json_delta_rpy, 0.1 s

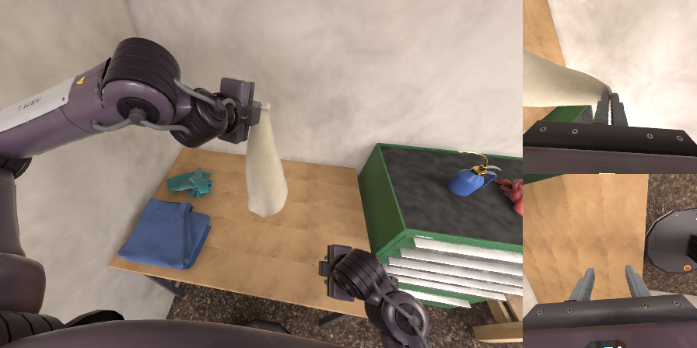R 322 -146 1015, 30 0 -95, -95 0 -30, 50. L 548 90 1355, 88 -24 -40, 39 -10 91, 4. Base. Head 9 49. Camera 131 12 1605, 65 10 -75, 15 -99 0

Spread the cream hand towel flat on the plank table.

{"left": {"grip": 0.00}}
